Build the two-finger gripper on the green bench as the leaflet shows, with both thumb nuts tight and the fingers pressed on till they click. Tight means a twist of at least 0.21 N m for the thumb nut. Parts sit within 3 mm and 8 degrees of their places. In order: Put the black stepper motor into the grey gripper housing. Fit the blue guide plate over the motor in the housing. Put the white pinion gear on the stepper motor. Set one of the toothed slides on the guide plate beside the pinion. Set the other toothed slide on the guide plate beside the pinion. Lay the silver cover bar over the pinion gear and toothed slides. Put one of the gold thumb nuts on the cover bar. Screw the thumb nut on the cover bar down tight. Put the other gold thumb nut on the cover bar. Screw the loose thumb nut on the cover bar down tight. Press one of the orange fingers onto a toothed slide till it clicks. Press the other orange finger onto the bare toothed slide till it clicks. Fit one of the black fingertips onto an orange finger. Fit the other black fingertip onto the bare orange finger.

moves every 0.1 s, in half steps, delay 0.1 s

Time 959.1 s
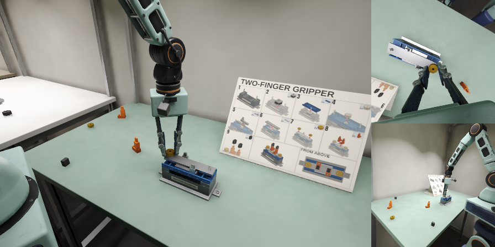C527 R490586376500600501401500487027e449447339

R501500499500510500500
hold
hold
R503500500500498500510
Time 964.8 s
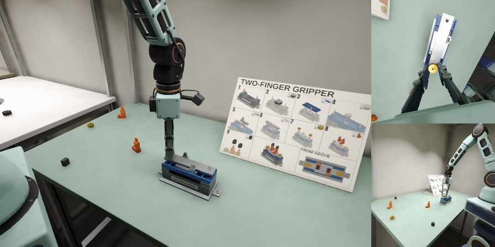C527 R489586376499600501486501401026e457447333

R503500500499606499500
R503500497499604499500
R503500497500604500500e485500513
R503500497500606500500
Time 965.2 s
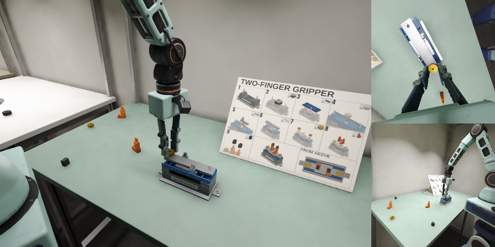C527 R489586377500600501426500433026e453447336

R503500497499592499500
R501500499497568500500
R501500499497540500500
R503500497500518500500
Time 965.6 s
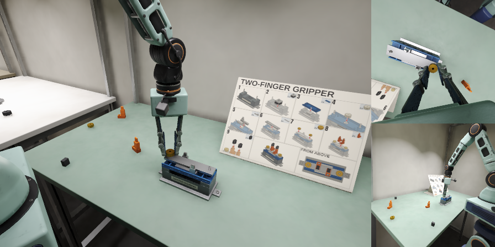C527 R489586377500600501401500488026e449447339

hold
hold
R501500499499498499510
R501500499499498499509
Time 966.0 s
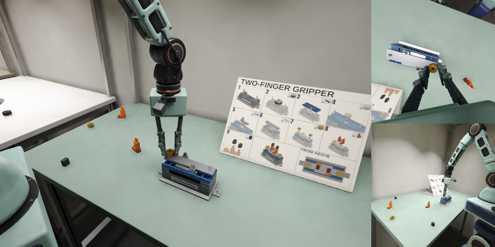C527 R489586377500600501400500492027e449447339

hold
hold
R499502499500492500500
R499502499500454500500
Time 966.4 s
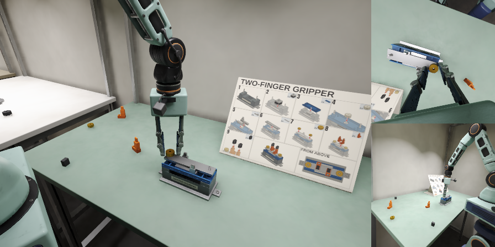C527 R490586376500600501400500491036e449447339

R500500500500416500500
R500498500500398500500
R500500500500394500500
R500500500500392500500
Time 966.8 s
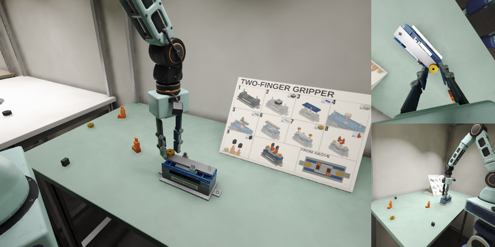C527 R490586376500600501432501427036e453447336

R500500500500394500500
R500500500500394500500
R500500500500396500500e526502478
R500500500500396500500
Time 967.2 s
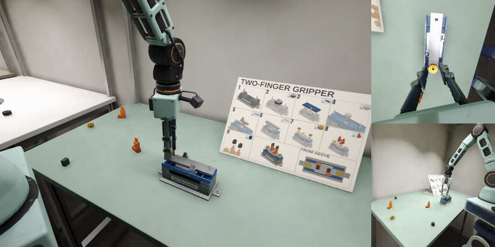C527 R490586376500600501494501400036e456447333

R500500500500394500500
R500500500500394500500
R500500500500394500500
R500500500500394500500
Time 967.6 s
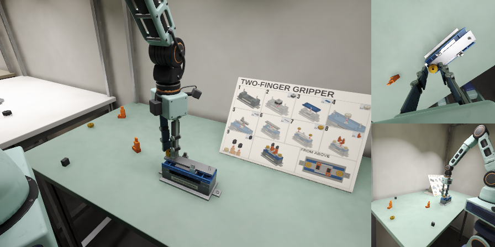C527 R490586376500600501568501427036e461447328

R500500500500396500500
R500500500500394500500
R500500500500396500500
R500500500500396500500e529510475
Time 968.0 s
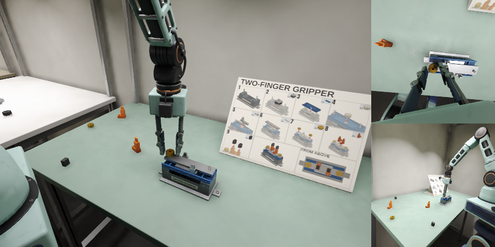C527 R490586376500600501600500498036e466449324

R500500500500394500500
R500502500500396500500
R500500500500400500500
R500500500500420500500
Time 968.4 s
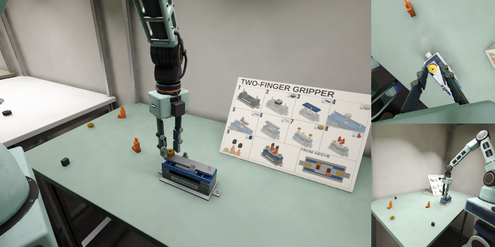C527 R490586376500600501571500571036e472451319

R500500500500446500500
R499502501500472500500
hold
hold
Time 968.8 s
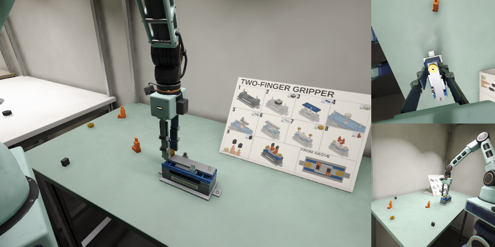C527 R490586377500600500542500591036e476452317

hold
R500498500500500500480
hold
hold
hold
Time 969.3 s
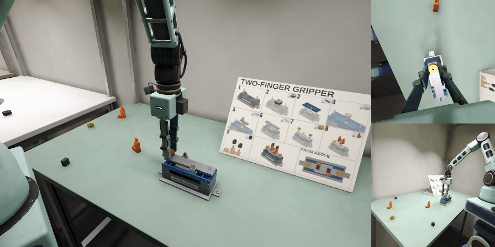C527 R489586376500600500542500591027e476452317

R500500500
hold
R500500500500524500500
R500500500500566500500
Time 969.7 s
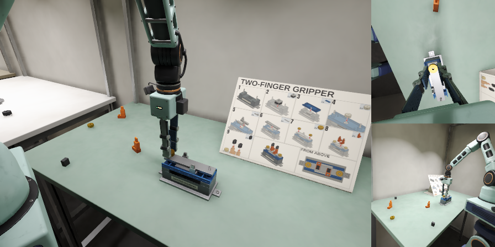C527 R489586376500600500544500590026e476452317

R500500500500596500500
R500502500500606500500
R500502500500606500500
R500502500500606500500
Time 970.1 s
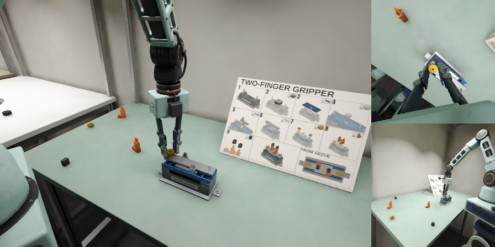C527 R489586376500600501592500539026e471450321

R500502500500604500500e479494519
R500502500500604500500
R500502500499604501500
R500502500499606501500
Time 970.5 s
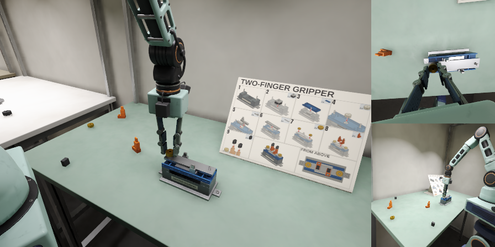C527 R489586376500600501592500461026e465448325

R501502499500606500500
R501502499500604500500
R501502499500606500500
R501502499500604500500
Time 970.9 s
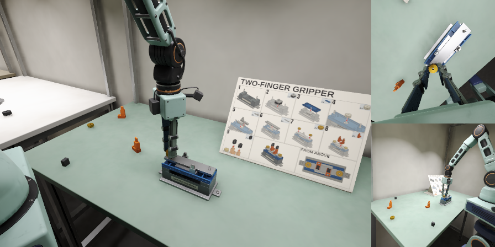C527 R489586376500600501536501407026e460447330

R501502499500606500500
R501502499500604500500
R501502499499606501500
R501502499497604500500e485502516
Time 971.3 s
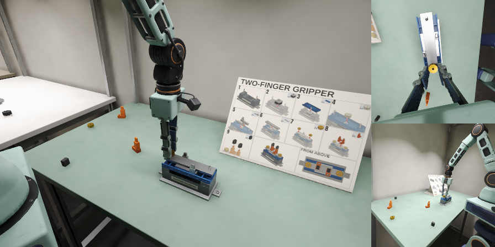C527 R489586376500600501458501409026e455447334

R501502499497606500500
R501502499500606500500
R501502499500592500500
R501502499499566499500
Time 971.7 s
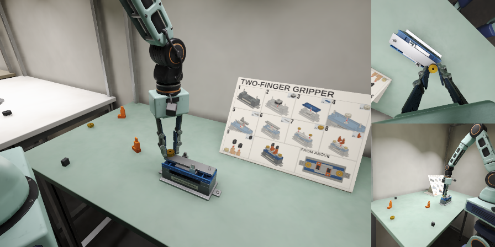C527 R490586376500600502406500466026e451447337

R501502499497540500500
R501502499500516500500
R501502499500504500500
hold
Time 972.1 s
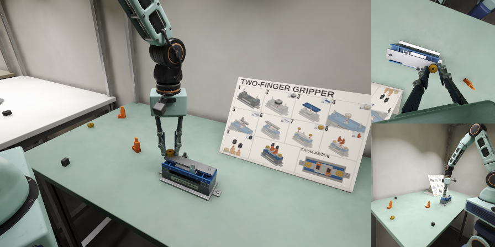C527 R490586376500600501400500492026e449447339

hold
R501502499500500500510
R501502499500500500509
R500500500500498500500
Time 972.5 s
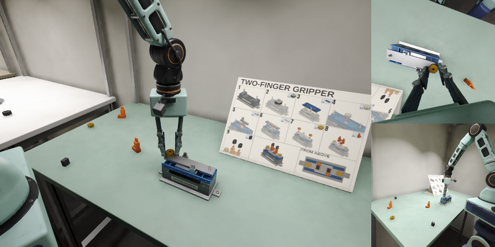C527 R490586376500600501400500492036e449447339

hold
R499500501500474500500
R501500501500434500500
R501500501500404500500
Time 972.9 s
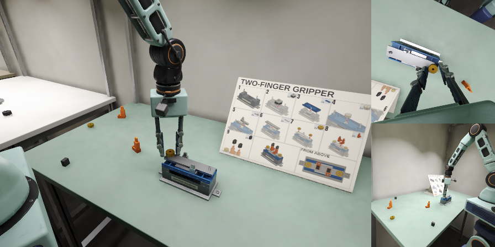C527 R490586376500600501403500478035e450447339

R500500500500394500500
R500500500500394500500
R500500500500394500500
R500500500500394500500
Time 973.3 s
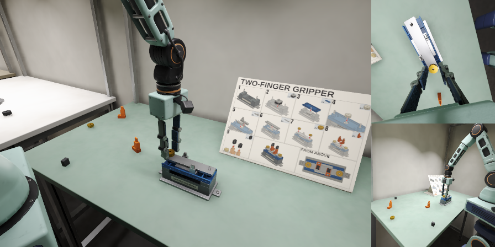C527 R490586376500600501447500415035e454447335

R500500500500394500500
R499500499500396500500
R500500500500394500500
R500500500500394500500e528502477
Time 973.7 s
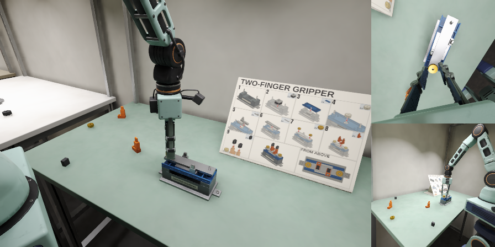C527 R490586376500600500534500406035e459447331

R500500500500396500500
R500500500500396500500
R500500500500394500500
R500500500500394500500
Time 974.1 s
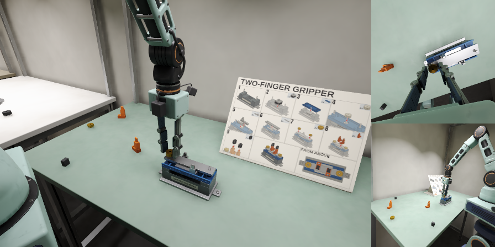C527 R490586376500600501587500450035e463448327

R500500500500394500500
R500500500500396500500
R500500500500396500500
R500502500500394500500
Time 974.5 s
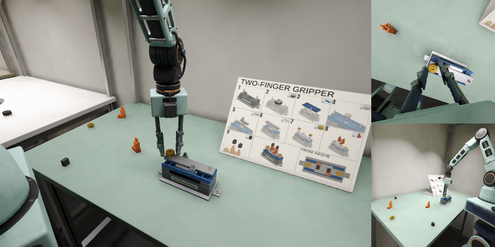C527 R490586376500600501596499528035e468449323

R500502500500396500500
R500500500500408500500
R500500500500432500500e525512480
R500500500500458500500
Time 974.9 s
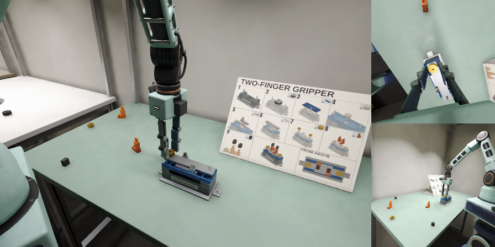C527 R490586376500600501549499587035e475452317

hold
hold
hold
R500500500500500500480
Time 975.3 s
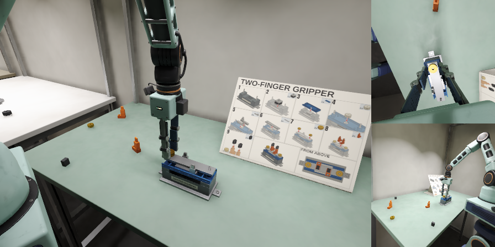C527 R490586376500600501542499591035e476453316

hold
hold
hold
hold
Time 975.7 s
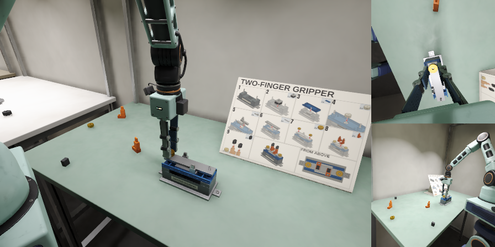C527 R490586376500600501542499591027e476453316

hold
R500500500500524500500
R500500500500568500500
R500500500500596500500
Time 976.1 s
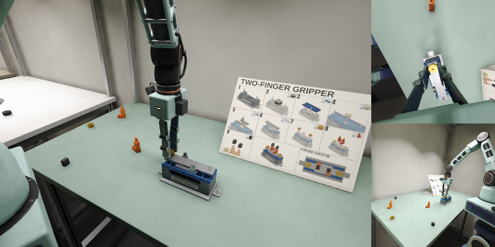C527 R490586376500600501555499583026e476452317

R500500500500604500500
R500500500500604500500
R500500500500606500500
R501500501499604501500
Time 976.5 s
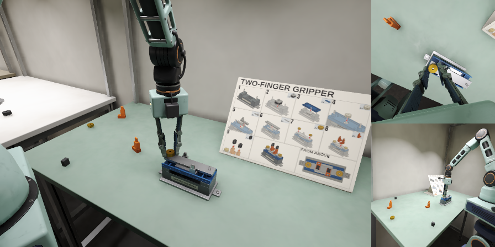C527 R489586376500600501600500510026e468449323

R501500501499604501500
R501500501500606500500
R501500501501606499500
R501500501500606500500
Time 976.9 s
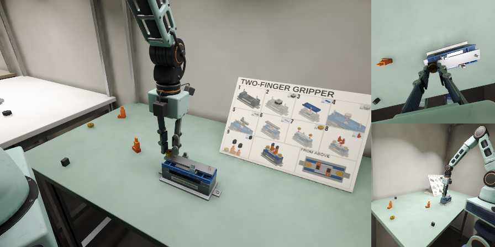C527 R489586376500600500582500443026e464448327

R503500500500604500500
R503500500500608500500
R503500500500606500500
R503500500500606500500
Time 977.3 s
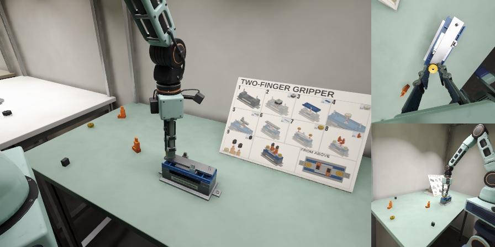C527 R489586376499600501516501401026e459447331

R501500499499606499500e482498513
R501500499499604499500
R501500499500604500500
R501500499500606500500
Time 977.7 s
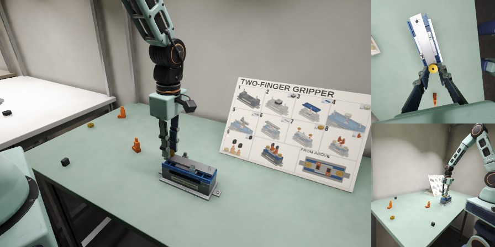C527 R489586376500600501441501420026e455447334

R501500499499606499500
R501500499497592500500
R501500499499568501500
R501500499500542500500
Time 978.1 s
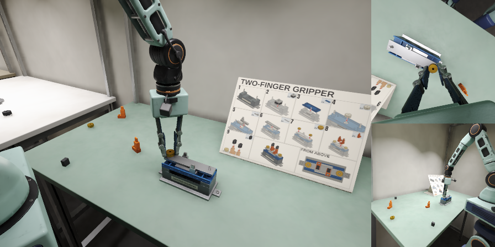C527 R489586377500600501401500484026e450447339

R501500499500516500500
hold
hold
R501500499500500500510
hold
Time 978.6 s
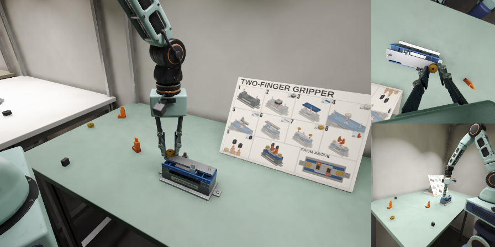C527 R490586377500600501400500492026e449448339

hold
hold
R500500500500474500500
R500500500500432500500
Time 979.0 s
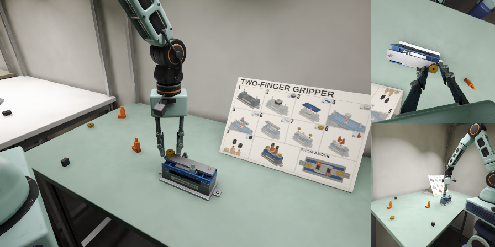C527 R490586376500600501401500490036e450447339

R500500500500404500500
R500500500500396500500
R500500500500394500500
R500500500500396500500
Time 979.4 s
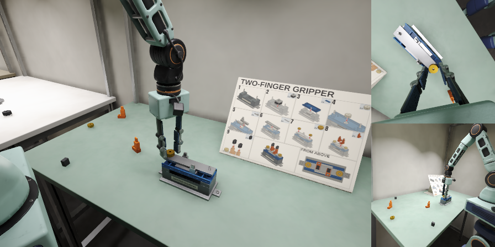C527 R490586376500600501425500434036e453447336

R500500500500396500500
R500500500500396500500
R499500499500394500500
R499500499500394500500e528502477
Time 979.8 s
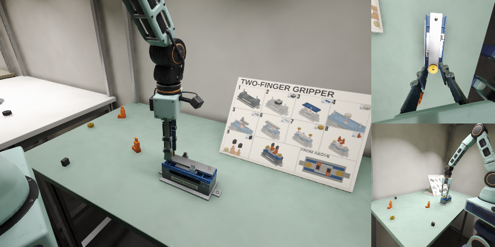C527 R490586376500600501494501400036e457447333

R500500500500396500500
R501500501500394500500
R499500501500394500500
R500500500500396500500
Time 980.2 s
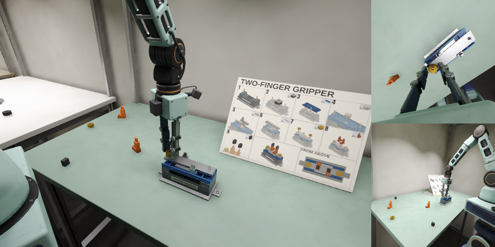C527 R490586376500600500568500427036e462448328

R500502500500394500500
R500500500500392500500
R500500500500394500500
R500500500500396500500
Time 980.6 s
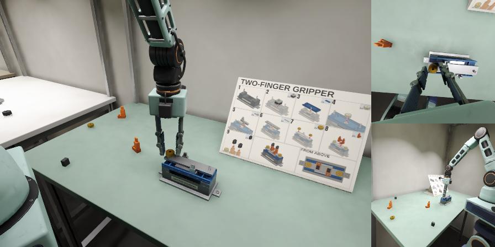C527 R490586376500600501600500499036e467449324

R500500500500394500500
R500500500500394500500e535514472
R500500500500406500500
R500500500500432500500
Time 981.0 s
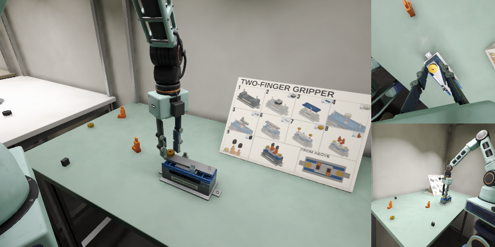C527 R489586376500600501571499571036e473451319

R500500500500458500500
hold
hold
hold
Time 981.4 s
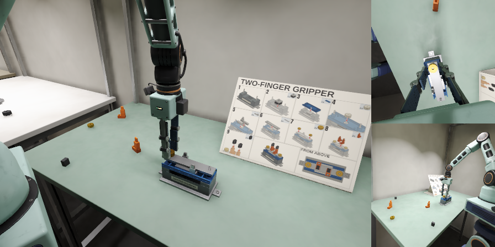C527 R490586376500600501542499591036e477453316

R499500501500500500479
hold
hold
R500500500
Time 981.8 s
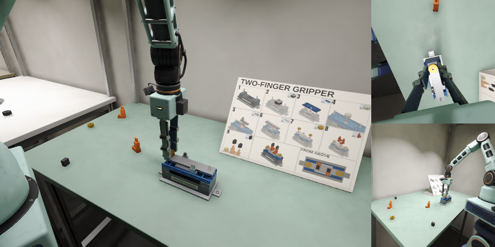C527 R490586376500600501542499591027e476453316

hold
hold
R500500500500508500500
R500500500500544500500
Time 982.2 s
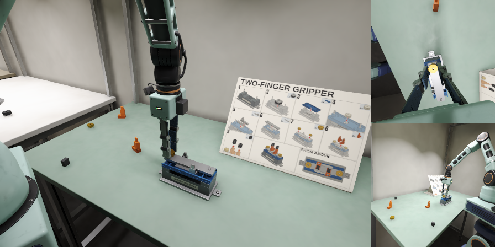C527 R490586376500600501543499590026e476453316

R500500500500582500500
R500500500500600500500
R500500500500602500500
R500500500500602500500
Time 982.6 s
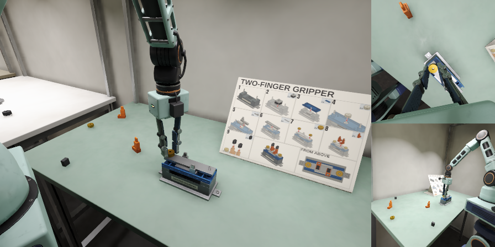C527 R489586376500600501587500550026e472451320

R500500500500602500500
R500502500500602500500
R500502500500604500500
R501502501500604500500
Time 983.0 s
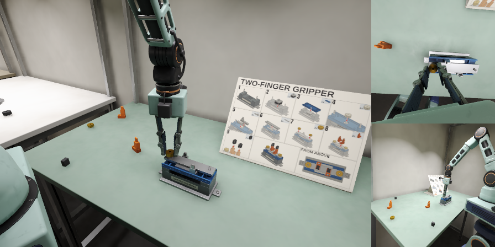C527 R489586376500600501597500474026e466448325

R503502500500602500500
R503502500501602501500
R503502500501600501500
R501502499500602500500
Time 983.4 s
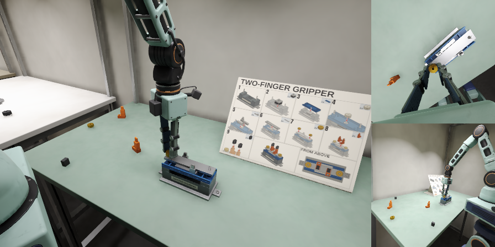C527 R489586376500600501551501414026e461447329

R501500499500602500500e483500514
R501500499500602500500
R501500499500602500500
R501500499500602500500
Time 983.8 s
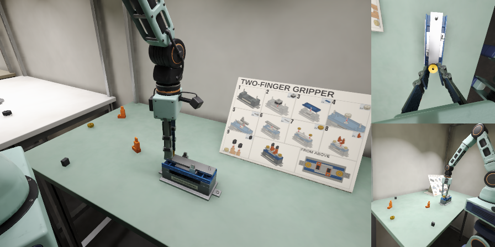C527 R489586376500600501476501403026e457447333

R501500499499604501500
R501500499499602501500
R501500499499600501500
R501500499499582499500
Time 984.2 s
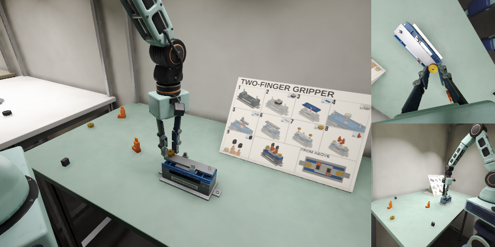C527 R490586376500600501411500454026e451447337

R501500499499562499500
R500500500500542500500
R501502501500526500500
R501502501500516500500
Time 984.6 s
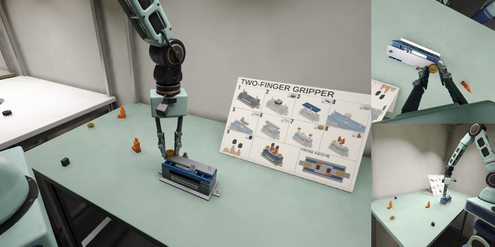C527 R490586376500600501401500485027e449447339

R501500501500510500500
R501500501500506500500
hold
hold
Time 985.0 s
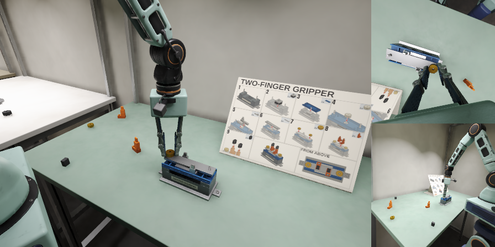C527 R490586376500600501400500491027e449448340

R501500501500502500510
R501500501500502500509
R500500500500500500500
R499502499
hold
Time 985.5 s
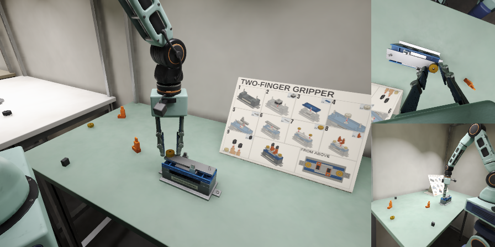C527 R490586376500600501400500492036e449448340

hold
hold
R496482502500498500500
R489466509500494500503
R464470529500484500500
